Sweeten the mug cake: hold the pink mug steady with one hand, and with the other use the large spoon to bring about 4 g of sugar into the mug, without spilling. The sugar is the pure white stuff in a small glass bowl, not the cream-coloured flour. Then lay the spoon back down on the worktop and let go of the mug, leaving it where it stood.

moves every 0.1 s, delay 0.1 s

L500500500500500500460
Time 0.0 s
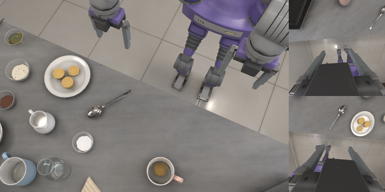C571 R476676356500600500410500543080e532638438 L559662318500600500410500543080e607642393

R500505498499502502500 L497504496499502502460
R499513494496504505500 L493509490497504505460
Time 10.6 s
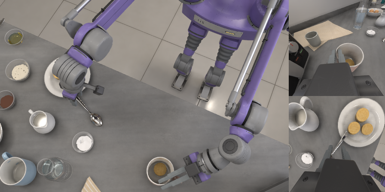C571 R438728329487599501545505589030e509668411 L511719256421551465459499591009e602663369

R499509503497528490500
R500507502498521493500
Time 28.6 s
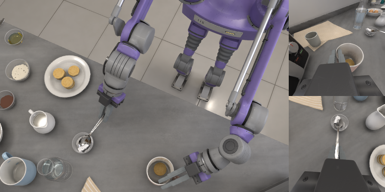C571 R462730310467583455421502561010e528645426 L511719256421550465459500591008e602662369

R499505499480501502500
R499497500483500502500
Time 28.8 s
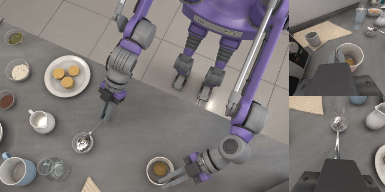C571 R462731310465574443422510561010e529643428 L511719256421550465459500591008e602662369

R500490500488500501500
R500492500
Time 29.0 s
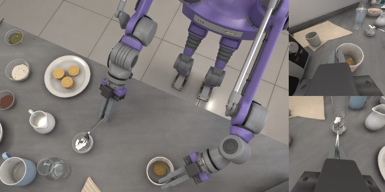C571 R461729310464568436421515560010e530642430 L511719256421550465459500591008e602662369

R500497499498500501500
hold
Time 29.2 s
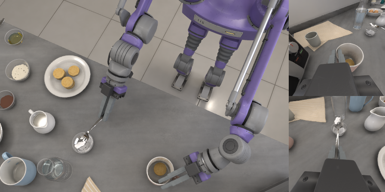C571 R461728310464567435421516560010e530642431 L511719256421550465459500591008e602662369

hold
hold
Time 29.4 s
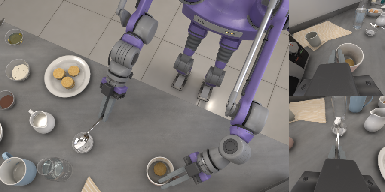C571 R461728310464567435421516560010e530642431 L511719256421550465459500591008e602662369

hold
hold
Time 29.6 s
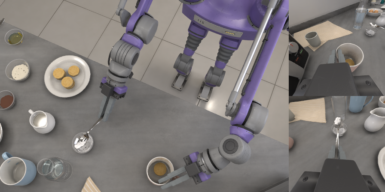C571 R461728310464567435421516560010e530642431 L511719256421550465459500591008e602662369

hold
R501494500
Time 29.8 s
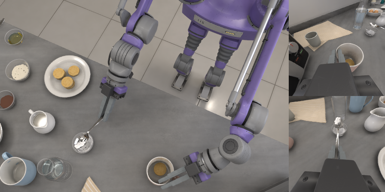C571 R461728310464567435421516560010e530642431 L511719256421550465459500591008e602662369

R502486499500499500500
R508476497501495500500
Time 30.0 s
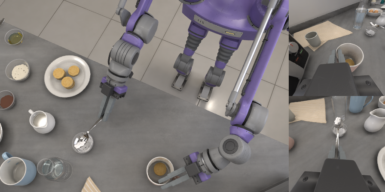C571 R462726310464567435421515559010e531641432 L511719256421550465459500591008e602662369

R515469495502491501500
R525468491503486502500
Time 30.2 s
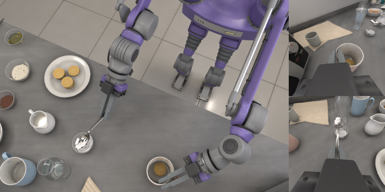C571 R465719309468568434417514555010e532639434 L511719256421550465459500591008e602662369

R533471488503482502500
R539476486503478502500
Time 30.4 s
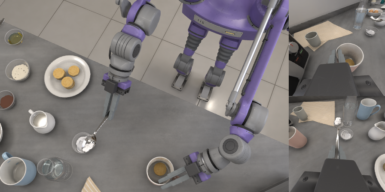C571 R472713307476570432411511544010e534638436 L511719256421550465459500591008e602662369

R542481485504475503500
R545488484504474504500
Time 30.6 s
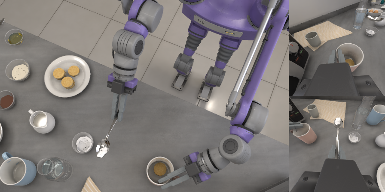C571 R481709303487571431404508527010e535638436 L511719256421550465459500591008e602662369

R546493484504474504500
R546499485503473504500
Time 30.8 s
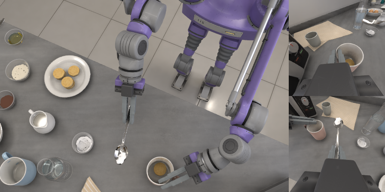C571 R491707300497573432400505509010e535639435 L511719256421550465459500591008e602662369

R543503486504474505500
R529504489510482509500
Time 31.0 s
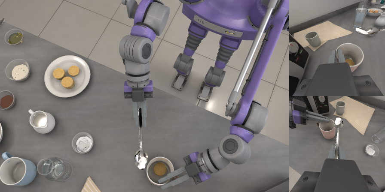C571 R500708297508575434401501489010e535640432 L511719256421550465459500591008e602662369

R513501492516490514500
R503495494518494519500
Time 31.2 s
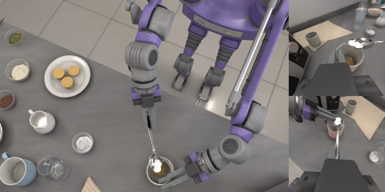C571 R503708295505583444402493481010e535642428 L511719256421550465459500591008e602662369

R498491494518494522500
R496489493515493524500
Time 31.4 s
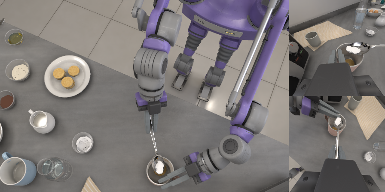C571 R503706294494589456405480474010e536645422 L511719256421550465459500591008e602662369

R496490493512490525500
R497491493509488526500
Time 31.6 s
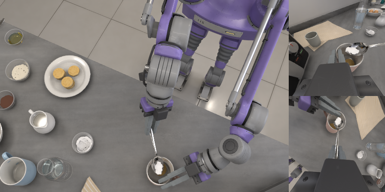C571 R502704293480591463412467465010e537648417 L511719256421550465459500591008e602662369

R497492493507486526500
R497493493505485526500
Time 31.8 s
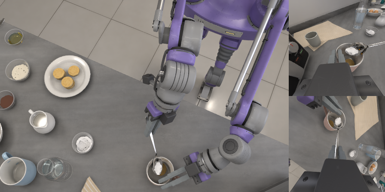C571 R502702291466588465424453455010e539649415 L511719256421550465459500591008e602662369

R497494494504484525500
R497494494503483524500
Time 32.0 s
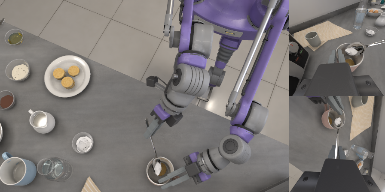C571 R501701290455581463440442445010e541649416 L511719256421550465459500591008e602662369

R497494495501482524500
R498494495500482524500
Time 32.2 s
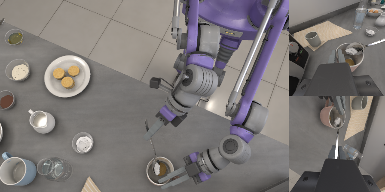C571 R500700289446573458459434438010e543647419 L511719256421550465459500591008e602662369

R499494496500482523500
R499495496499482521500
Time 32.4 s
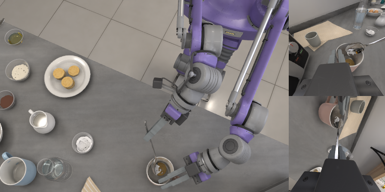C571 R500699288441563450480428434010e544644422 L511719256421550465459500591008e602662369

R499497497499483518500
R499498498499488513500
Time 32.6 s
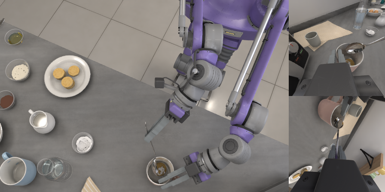C571 R500698287439554442498426433010e544642425 L511719256421550465459500591008e602662369

R500499499499493508500
R501499499499497504500
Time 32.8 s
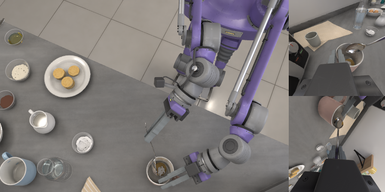C571 R500698287440550438507426433010e544642426 L511719256421550465459500591008e602662369

hold
R500500500
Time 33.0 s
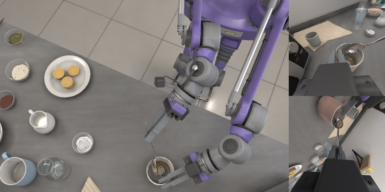C571 R500697287439549437509426434010e544641426 L511719256421550465459500591008e602662369

hold
hold
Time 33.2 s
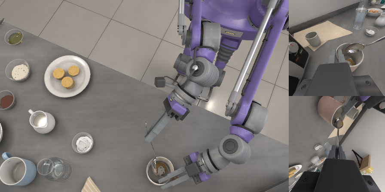C571 R500697287439549437509426434010e544641426 L511719256421550465459500591008e602662369

hold
hold
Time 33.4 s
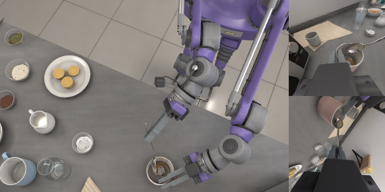C571 R500697287439549437508426434010e544641426 L511719256421550465459500591008e602662369

hold
R498494503499503498500
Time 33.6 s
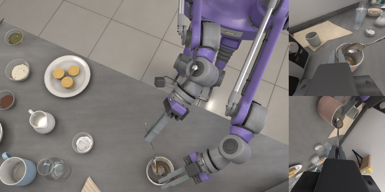C571 R500697287439549437508426434010e544641426 L511719256421550465459500591008e602662369

R495489508498508495500
R491490515496517490500
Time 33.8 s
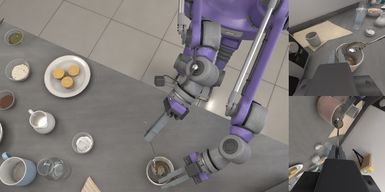C571 R499695288438550440502425434010e544641427 L511719256421550465459500591008e602662369

R488497522493526485500
R486504526491530482500
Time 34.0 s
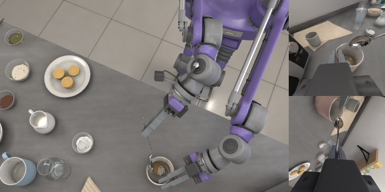C571 R496694293434555449483422439010e544641427 L511719256421550465459500591008e602662369

R485508528489531481500
R485512528488531481500
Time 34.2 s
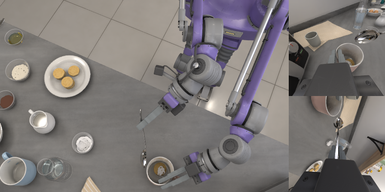C571 R493696298431561460459422452010e543642426 L511719256421550465459500591008e602662369

R486514528487531481500
R486517527485530482500
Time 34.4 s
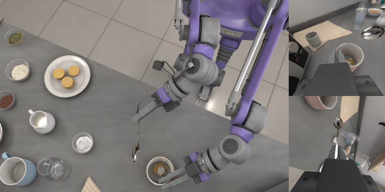C571 R490699304432567469440426471010e543642426 L511719256421550465459500591008e602662369

R486518527484529482500
R486520527482529482500
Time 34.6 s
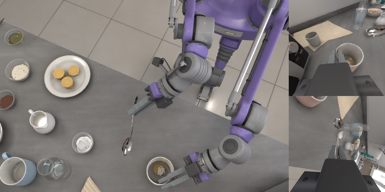C571 R487703310435572475427432494010e541641427 L511719256421550465459500591008e602662369

R487522526480528483500
R486524526479527484500
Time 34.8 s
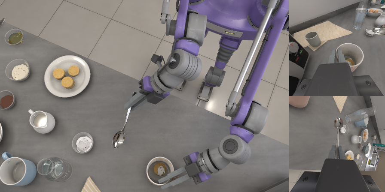C571 R484708315440577478420443520010e540640430 L511719256421550465459500591008e602662369

R486526526478527485500
R485529525476526486500
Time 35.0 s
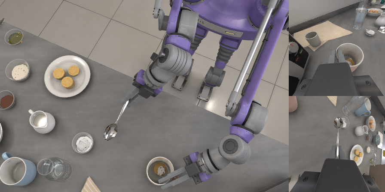C571 R481713321444580476421458544010e540638434 L511719256421550465459500591008e602662369

R485532524475525488500
R486537523475523490500
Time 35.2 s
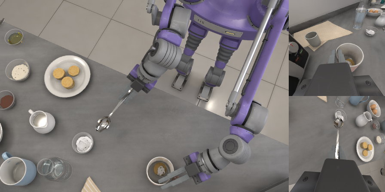C571 R478720326447580472428475564010e539637438 L511719256421550465459500591008e602662369

R487540521477520493500
R490535515483514495500
